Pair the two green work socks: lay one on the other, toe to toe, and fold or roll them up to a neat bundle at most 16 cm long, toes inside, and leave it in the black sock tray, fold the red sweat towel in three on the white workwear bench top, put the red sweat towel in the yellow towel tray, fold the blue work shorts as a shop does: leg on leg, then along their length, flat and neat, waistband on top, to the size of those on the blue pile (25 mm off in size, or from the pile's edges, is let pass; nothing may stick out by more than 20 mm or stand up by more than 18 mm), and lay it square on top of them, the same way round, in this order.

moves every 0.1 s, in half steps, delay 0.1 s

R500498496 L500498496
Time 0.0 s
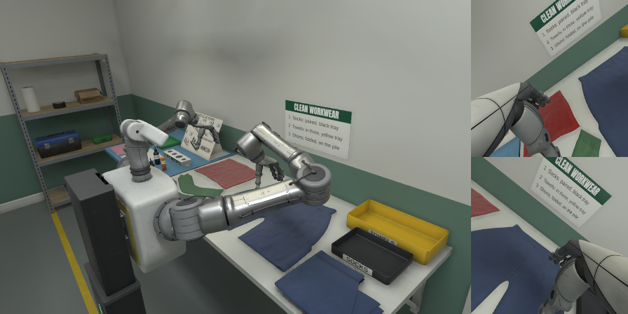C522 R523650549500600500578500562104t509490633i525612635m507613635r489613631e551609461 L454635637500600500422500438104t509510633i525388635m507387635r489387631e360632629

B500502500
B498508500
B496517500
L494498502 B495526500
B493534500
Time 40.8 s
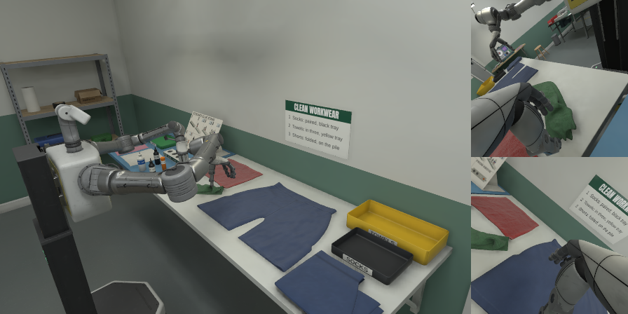C522 R471661584500600501573499569104t509490633i525611635m506613635r488613632e445610479 L403690699500600500468500595053t513484634i525414635m507415635r489414631e315652704

L495520490498496500500i500501500
L495528488500496500500i500502500m500501500
L495534490500496500500t500495500
L497534492t500499500i500501500
L496534494e500512496
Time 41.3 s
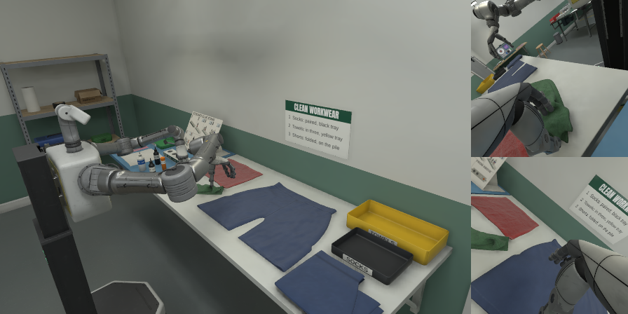C522 R471661584500600501573499569104t509490633i525611635m506613635r488613632e445610479 L402697697500600500465500594049t513481634i525416635m507416635r489415631e313656703

L496534494
L498524498t500501500
L498518498
hold
hold
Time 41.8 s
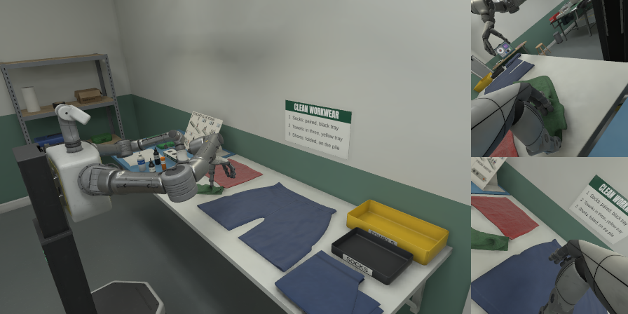C522 R471661584500600501573500569104t509490633i525611635m506613635r488613632e445610479 L402703696500600499465500594050t513482634i525416635m507416635r489415631e313658703

hold
L496500500
L496504500
L498506500
L498506500
hold
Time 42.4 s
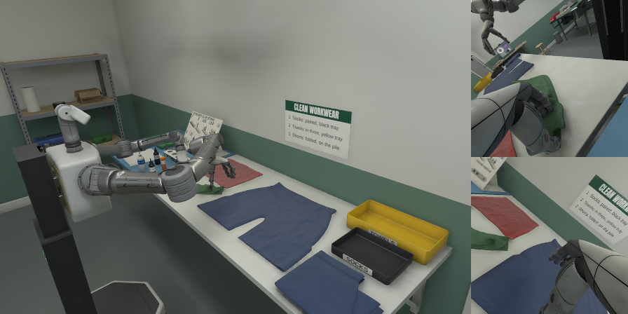C522 R471661584500600501573499569104t509490633i525611635m506613635r488613632e445610479 L402704696500600499465500594050t513482634i525416635m507416635r489415631e312659702

hold
L498502500m500500501
hold
L498504500
hold
hold
Lm499499501
hold
Li500499501
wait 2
Lt500499500i500502500m500501500r500504500
L498504498t500494499i500504499m500502499r500507500
Lt500499500i500503500m500502500r500501500
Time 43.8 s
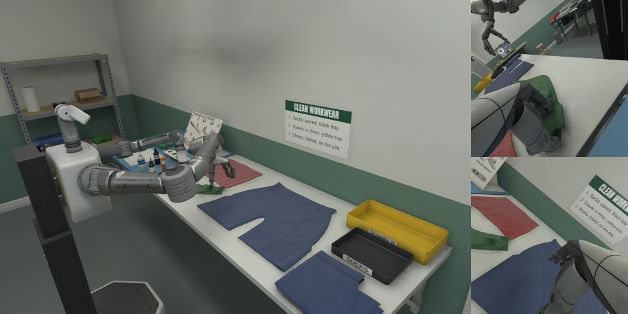C522 R471661584500600501573499569104t509490633i525611635m506613635r488613632e445610479 L402704696500600499465501594047t513481634i525418636m506417635r489418632e313659702

L498504498t501497500i500503500m500504500r500502500
L498504498t500497500i500505500m500504500r500503500
L498504496m500504500
Lt501496500i500506500m500504500r500505500
L498504498m500504500
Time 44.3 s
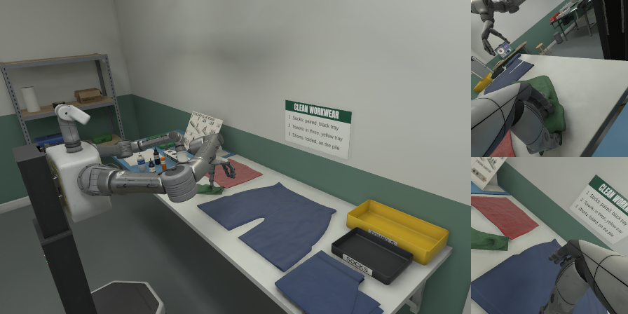C522 R471661584500600501573499569104t509490633i525611635m506613635r488613632e445610479 L403704695500600499465501594037t514476634i525423635m506423635r489423632e313659702

L498506498t500497500i500505500m500504500r499505500
L498504498t501497501i500504500m500504501
L498504498t501496500i500506500m500504501r500505500
L498506498t501496500m500504500
L498506498t501495500i500506500m500505500r500505500
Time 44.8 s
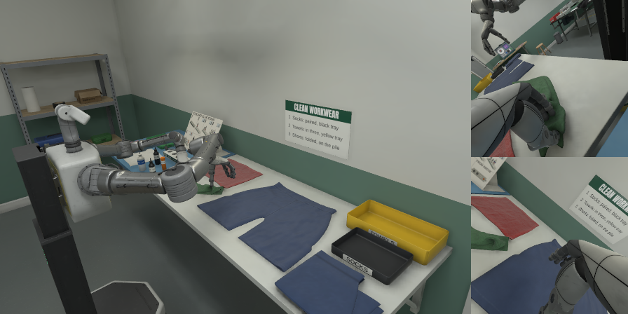C522 R471661584500600501573499569104t509490633i525611635m506613635r488613632e445610479 L403704694500600499465501594026t515471634i525430636m506429635r489430632e313660702

L496506498t501496500m500504500
L496504498t501496500i500506500m500504500r500505500
L496506498t501495500i500504500m500504500
L498506498i500505500m500504501r500505500
Lt501496500m500504501
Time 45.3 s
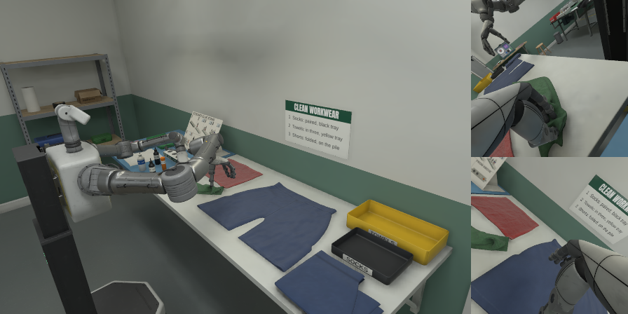C522 R471661584500600501573499569104t509490633i525611635m506613635r488613632e445610479 L404704693500600499465501594012t516465634i525436636m506436635r489436632e313660702

L496506498t501495500i500506500m500504500r500506500
L496506498t501495500i500506500m500505500r500506500
Lt501495500i500506500m500505500r500506500
Lt501495500i500506499m500504500r500506500
L496504502t501494500i500507499m500505500r500506500
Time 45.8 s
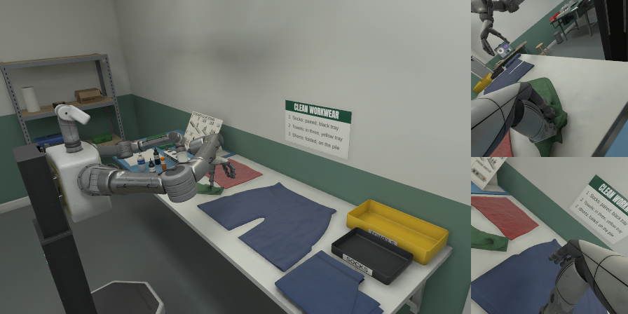C522 R471661584500600501573499569104t509490633i525611635m506613635r488613632e445610479 L404704692500600499465501594002t517461635i525444636m506443635r489445632e313660702

Lt501492499i499502499m500505500
Lt501497499m500505500
L496506500t502489497i498505498m500502499
Lt502482494i498508497m500503498
Lt503475492i498511496m500504498
Lt503474492m499504498
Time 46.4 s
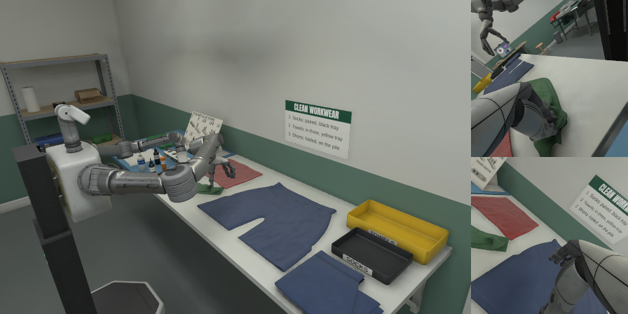C522 R471661584500600501573499569104t509490633i525611635m506613635r488613632e445610479 L404704692500600500465500594000t516462636i525447635m507446635r489449632e313660702

Lt503474492
Lt503475491
Lt503475491i496512495m500505498
Lt503475491
L496502500t503475491
L496500500t503475491
L498494498502498502500t503475491
L498484496504498502500t503475491
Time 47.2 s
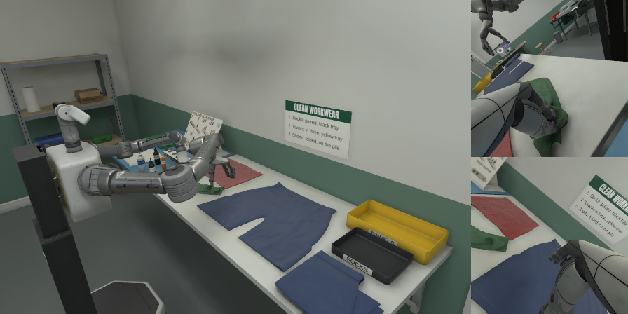C522 R471661584500600501573500569104t509490633i525611635m506613635r488613632e445610479 L404704692500600500465500594000t517460636i526445636m506446635r489449632e313660702

L498478494t503475491
L498476496504498500500t503476491
L498476496504498500500t503476491
L498476496504498502500t503476491
L500478496t503476491
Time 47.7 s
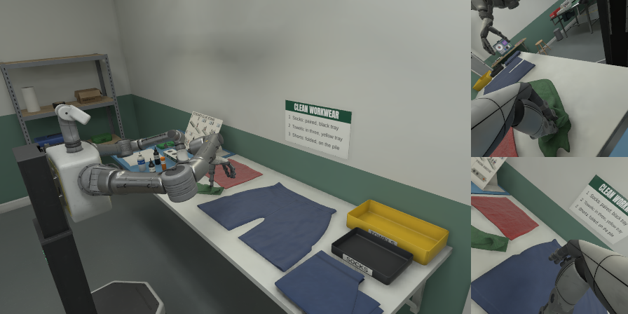C522 R471661584500600501573499569104t509490633i525611635m506613635r488613632e445610479 L404699691499600503464496593000t517459636i526445636m506446636r489449632e313657703

L500484496502500500500t503476491
L498490498502500500500t503476491
Lt503476491
Lt503476491
Lt503476491
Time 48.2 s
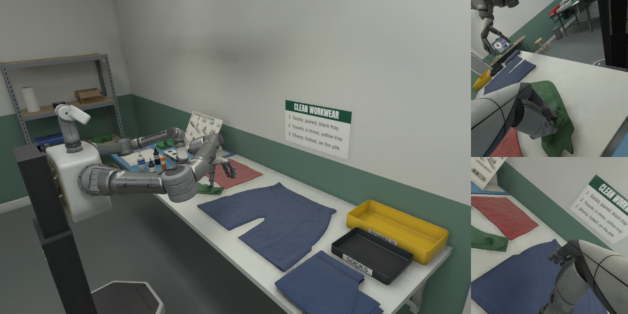C522 R471661584500600501573500569104t509490633i525611635m506613635r488613632e445610479 L404696691497600505463495593000t517459636i526445636m506446636r489449632e314656703

Lt503476491
L498498498t503476491
L498500500t503476491
L496502504498500498500t503476491
L495504512496500498500t503476491
L493506518494498498500t503476491
L491508521492498495500t503476491
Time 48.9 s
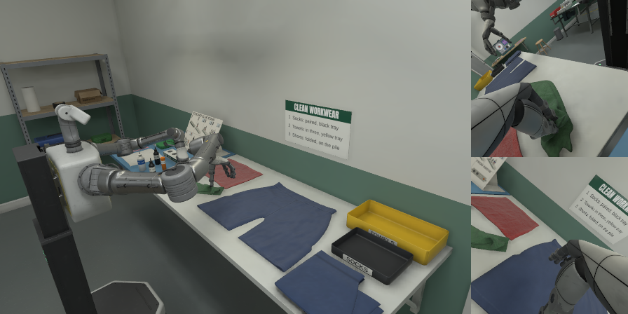C522 R471661584500600501573499569104t509490633i525611635m506613635r488613632e445610479 L404697693499600502463497593000t517459636i526445636m506446636r489449632e313656703

L491510521492498495500t503476491
L491510521492500495500t503476491
L491510521492500495500t503476491
L491510519492498497500t503476491
L493506514494498498500t503476491
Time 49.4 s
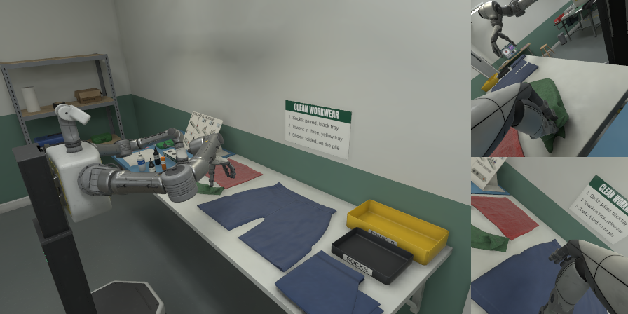C522 R471661584500600501573499569104t509490633i525611635m506613635r488613632e445610479 L402700698502600495462506592000t517459636i526445636m506445636r489449632e311658703

L495502508t503478492i497511495m500505497r500499500
Lt501488496i498504498m500499499r500494500
Lt500499498i499493501m500494500r500493499
Lt500503499i499493500m500493500r500493499
Lt499505499i499494499m500494500r500492500
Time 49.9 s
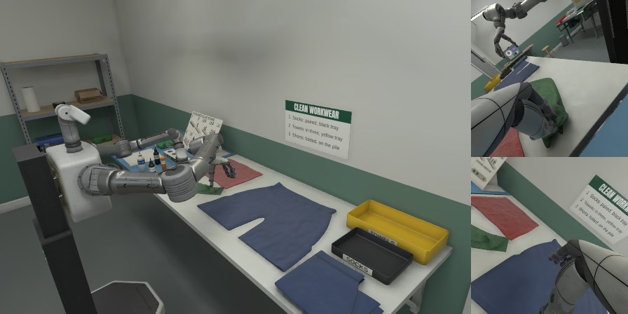C522 R471661584500600501573500569104t509490633i525611635m506613635r488613632e445610479 L402701699503600494461507592002t517458634i525440636m507440635r489442631e311659703

hold
Lt500501500i500499500m500499500
Lr500499500
Lt499503500i500497500m500497500r500496500
Lm500496500
hold
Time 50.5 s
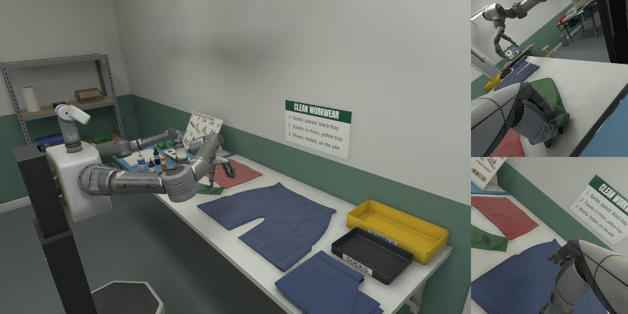C522 R471661584500600501573500569104t509490633i525611635m506613635r488613632e445610479 L402701699503600494461507592012t516463634i525436636m507435635r489435631e311659703

hold
Lt500503500i500497500m500498500r500498500
Lt499504500i500495500m500496500r500496500
Li500496500
hold
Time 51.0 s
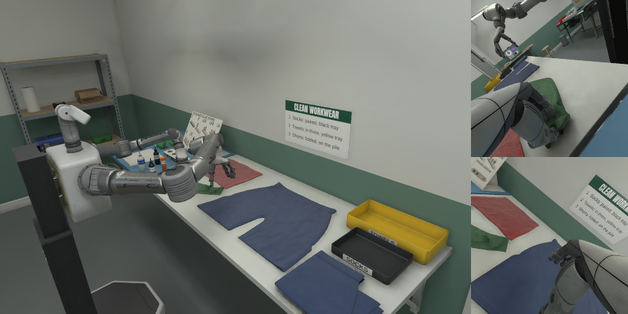C522 R471661584500600501573500569104t509490633i525611635m506613635r488613632e445610479 L402701699503600494461507592023t515469634i525430635m507430635r489429631e311659703

hold
hold
Lt500503500i500497500m500497500r500497500
Lt499504500i500496500m500496500r500496500
hold
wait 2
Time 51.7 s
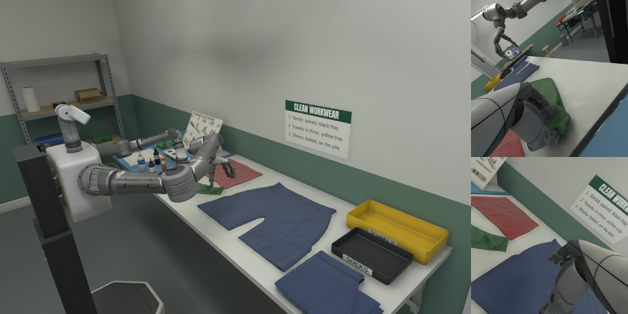C522 R471661584500600501573500569104t509490633i525611635m506613635r488613632e445610479 L402701699503600494461507592032t515473634i525425635m507425635r488425631e311659703

hold
Lt500503500i500498500m500498500r500497500
Lt499504500i500496500m500496500r500496500
Lr500496500
hold
Lt500501500
hold
Lt500503500i500498500m500498500r500498500
Lt499504500i500496500m500496500r500496500
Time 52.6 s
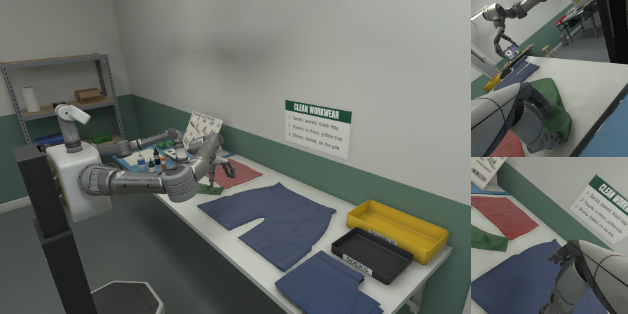C522 R471661584500600501573500569104t509490633i525611635m506613635r488613632e445610479 L402701699503600494461507592041t514478634i525421636m507421636r488420631e311659703

Li500496500
hold
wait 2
Lt500503500i500498500m500498500r500498500
Lt499505500i500496500m500496500r500496500
hold
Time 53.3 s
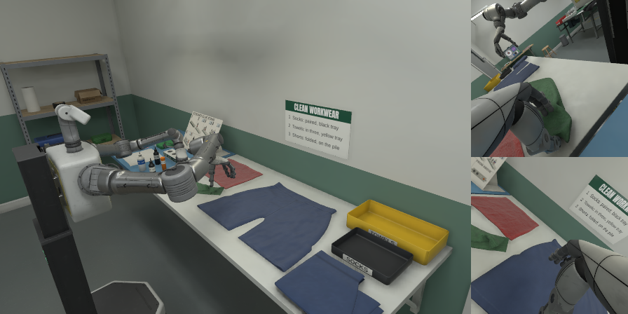C522 R471661584500600501573500569104t509490633i525611635m506613635r488613632e445610479 L402701699503600494461507592052t513483634i525415636m507415636r488415631e311659703

Lt500502500
hold
hold
Lt500502500i500497500m500497500r500497500
Lt499504500i500496500m500495500r500496500
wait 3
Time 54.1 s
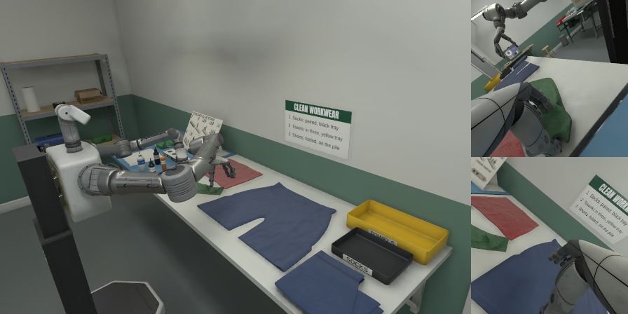C522 R471661584500600500573500569104t509490633i525611635m506613635r488613632e445610479 L402701699503600494461507592064t512489634i525410636m507409636r488409631e311659703

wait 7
L498502500
L498510500
L498518498
L498520498
L498516498
L498510500
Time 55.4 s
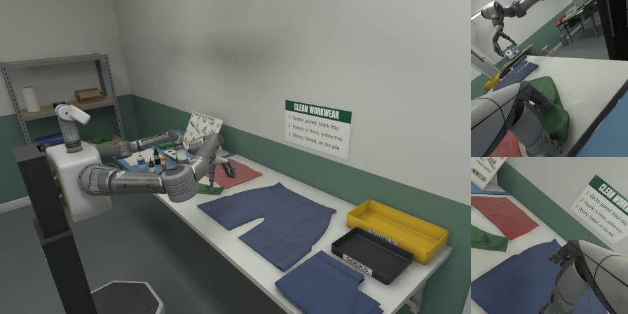C522 R471661584500600500573500569104t509490633i525611635m506613635r488613632e445610479 L402704699503600494461507592064t512489634i525409636m507409636r488409631e311660702

hold
hold
L498504500
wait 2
Lm499500500
hold
Lt500501499m499501499
hold
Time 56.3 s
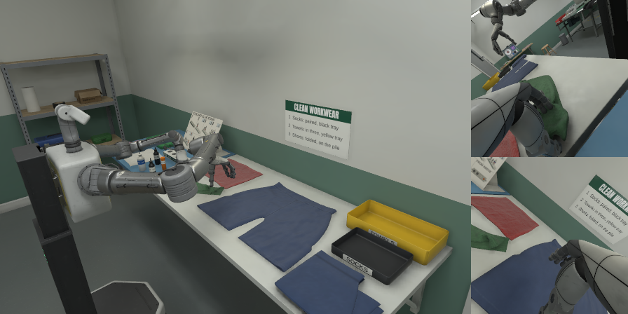C522 R471661584500600501573499569104t509490633i525611635m506613635r488613632e445610479 L402705699503600495461506592064t512489634i525409636m506409635r488409631e311660702

hold
Lt500501500
Lm501500501
hold
Lt500498501r500502500
L498504498t500493501i500503500m500501500r500506500
L498504496t501488500i499506500m500503500
L498506494t501482498i499509499m500505499
